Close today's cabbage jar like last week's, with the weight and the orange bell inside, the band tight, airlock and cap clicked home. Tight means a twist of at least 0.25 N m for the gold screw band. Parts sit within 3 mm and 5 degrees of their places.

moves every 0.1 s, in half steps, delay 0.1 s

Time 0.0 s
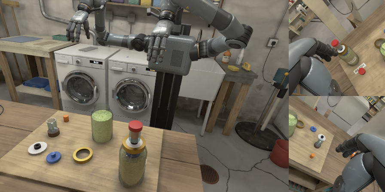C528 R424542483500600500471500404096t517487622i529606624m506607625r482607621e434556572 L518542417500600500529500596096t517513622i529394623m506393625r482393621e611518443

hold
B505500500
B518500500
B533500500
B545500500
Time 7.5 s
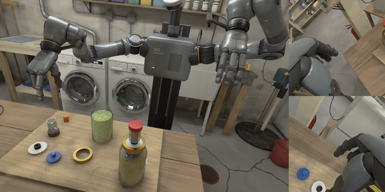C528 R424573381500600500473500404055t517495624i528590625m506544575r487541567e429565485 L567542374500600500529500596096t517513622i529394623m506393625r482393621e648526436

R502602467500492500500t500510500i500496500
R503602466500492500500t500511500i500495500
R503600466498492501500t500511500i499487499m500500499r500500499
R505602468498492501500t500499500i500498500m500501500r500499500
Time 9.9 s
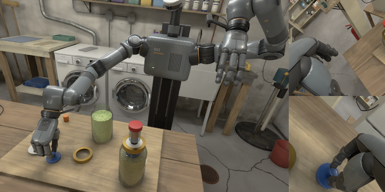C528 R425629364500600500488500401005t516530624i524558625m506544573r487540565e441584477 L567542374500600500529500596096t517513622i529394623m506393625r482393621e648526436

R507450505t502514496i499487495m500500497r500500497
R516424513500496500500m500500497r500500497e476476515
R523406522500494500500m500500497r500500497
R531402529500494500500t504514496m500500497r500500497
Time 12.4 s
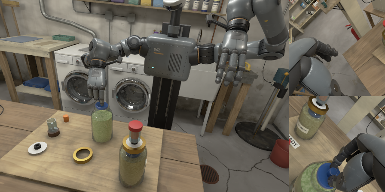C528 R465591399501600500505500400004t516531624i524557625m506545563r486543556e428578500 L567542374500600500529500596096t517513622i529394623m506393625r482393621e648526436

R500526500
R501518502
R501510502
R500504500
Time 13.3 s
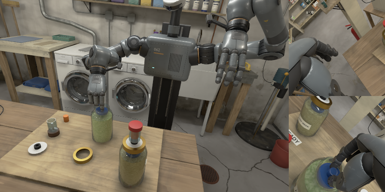C528 R465596399501600499505499400004t516531624i524558625m506545563r486543556e428580501 L567542374500600500529500596096t517513622i529394623m506393625r482393621e648526436

Rt500499500i500501500
Rt500498500i500501500
Rt500498500i500502500
Rt500497500i500502500
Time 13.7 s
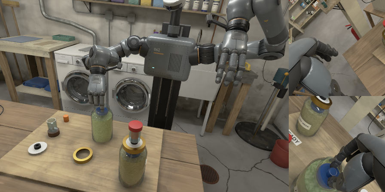C528 R465596399501600499505499400008t516528624i525560625m506545563r486543556e428580501 L567542374500600500529500596096t517513622i529394623m506393625r482393621e648526436

Rt500499500i500504500m500499503r500499503
Rt500501500m500500506r500498506
Rt501502500m500501507r500498507
Rm500500506r500499506
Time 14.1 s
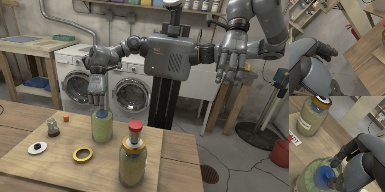C528 R465595399501600499505499400009t516528624i525562625m506545568r487541561e428580501 L567542374500600500529500596096t517513622i529394623m506393625r482393621e648526436

R500496500i500502500m500499505r500499504
R500486500
R500476500i500502500
R500466500m500500501
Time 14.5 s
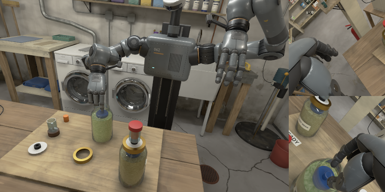C528 R465593399501600500505499400009t517529624i525564625m506544573r487540565e428579500 L567542374500600500529500596096t517513622i529394623m506393625r482393621e648526436

R500470500m500500501r500500501
R500486500i500499500m500500501
R500496500m500500501r500500501
hold
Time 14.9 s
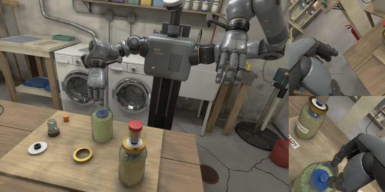C528 R465589399501600499505499400008t517529624i525564625m506544574r487540566e428578499 L567542374500600500529500596096t517513622i529394623m506393625r482393621e648526436

hold
R482490494500498500500t500495500i501505500
R459482485500496500500t500489500i501511500
R432490474500494500500t500484500i502516500
R412504466500494500500t500483500i502517500
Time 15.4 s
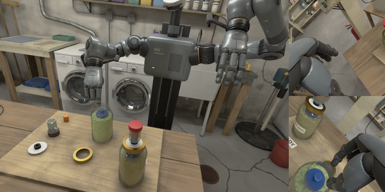C528 R459587397501600500507499400019t517522624i526571625m506544575r487540566e427576499 L567542374500600500529500596096t517513622i529394623m506393625r482393621e648526436

R408520464500494500500
R408534464498494501500
R415548466498494501500
R419556468500494500500
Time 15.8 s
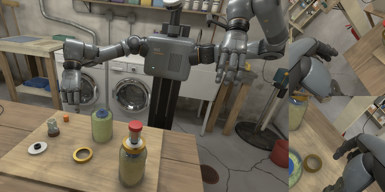C528 R441591390501600500512500401039t517508624i527585625m506544575r487540566e427575497 L567542374500600500529500596096t517513622i529394623m506393625r482393621e648526436

R421562470500494500500
R425566471498494501500
R427570472500494503500
R430570472500494503500
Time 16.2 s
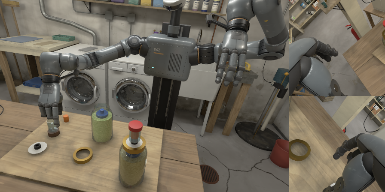C528 R422606382501600500517500401040t517508624i527585625m506544575r487540566e430577490 L567542374500600500529500596096t517513622i529394623m506393625r482393621e648526436

R434568474498494501500
R438564476498494501500
R449552480
R464538485500498503500
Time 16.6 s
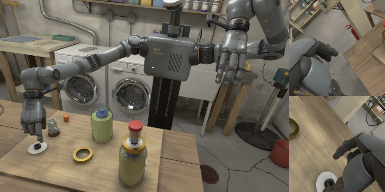C528 R407620377501600500522500402040t517508624i527585625m506544575r487540566e436576479 L567542374500600500529500596096t517513622i529394623m506393625r482393621e648526436

R484518493500498503500
R496504498
hold
R500500500500500500500
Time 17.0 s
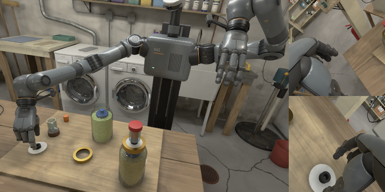C528 R404624375500600500523500403040t517508624i527585625m506544575r487540566e437575477 L567542374500600500529500596096t517513622i529394623m506393625r482393621e648526436

hold
R500500500
R501502502t500501500i500497500
R501514502t500507500i499492500
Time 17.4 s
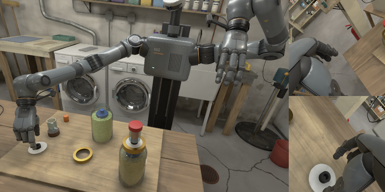C528 R404624375500600500523500403040t517508624i527585625m506544575r487540566e437575476 L567542374500600500529500596096t517513622i529394623m506393625r482393621e648526436

R501528502t500510500i499488500
R500532500t500510500i499488500
R500526500t500508500i499488500
R500516500t500507500i499488500
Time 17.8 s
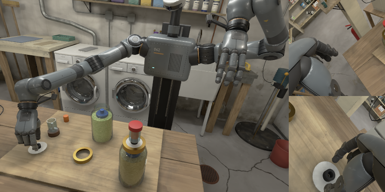C528 R404630375500600500523500403024t517517624i526572625m506544575r487540566e439577476 L567542374500600500529500596096t517513622i529394623m506393625r482393621e648526436

Rt500508500i499494500
R500502500t500510500i499494500
R500500500t500501499i500496499
Rt500505499i499491498m500500499r500500499
